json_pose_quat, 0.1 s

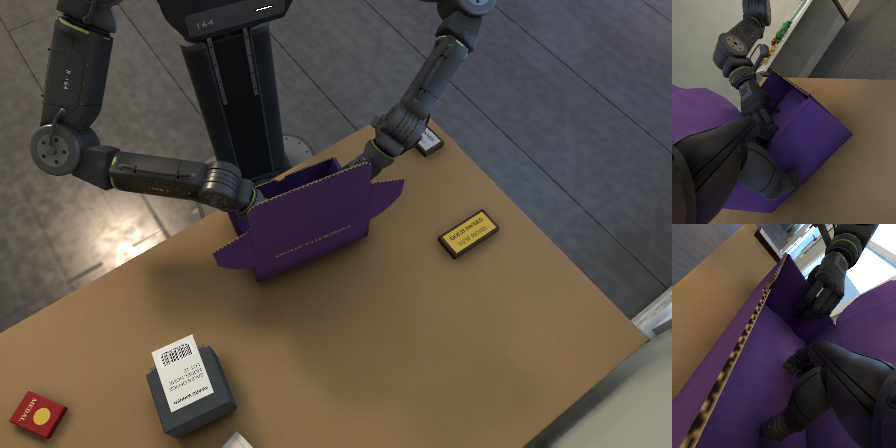R 449 -49 14, 21 -4 -98, 26 96 2, 70, tips 9 -1 104, 16 82 105, 3 80 105, -11 81 102, -23 81 90. L 431 110 39, 18 -13 -98, -4 99 -14, 23, tips 13 -24 103, 16 -60 105, 2 -60 105, -11 -59 102, -24 -56 91. Base. Camera 970 -151 1038, -43 19 -88, 38 92 1
{"right": {"position": [0.449, -0.049, 0.014], "rotation": [0.108, 0.134, 0.985, -0.007], "gripper": 0.070, "thumb": [0.009, -0.001, 0.104], "index": [0.016, 0.082, 0.105], "middle": [0.003, 0.080, 0.105], "ring": [-0.011, 0.081, 0.102], "little": [-0.023, 0.081, 0.090]}, "left": {"position": [0.431, 0.110, 0.039], "rotation": [0.088, -0.028, 0.993, -0.069], "gripper": 0.023, "thumb": [0.013, -0.024, 0.103], "index": [0.016, -0.060, 0.105], "middle": [0.002, -0.060, 0.105], "ring": [-0.011, -0.059, 0.102], "little": [-0.024, -0.056, 0.091]}, "base": [0.000, 0.000, 0.000]}

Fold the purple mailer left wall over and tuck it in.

{"right": {"position": [0.449, -0.051, 0.004], "rotation": [0.105, 0.133, 0.985, -0.014], "gripper": 0.069, "thumb": [0.013, -0.001, 0.104], "index": [0.018, 0.080, 0.106], "little": [-0.023, 0.081, 0.089]}, "left": {"position": [0.432, 0.110, 0.028], "rotation": [0.087, -0.029, 0.994, -0.067], "thumb": [0.013, -0.023, 0.103], "index": [0.016, -0.059, 0.105], "middle": [0.002, -0.059, 0.104]}}
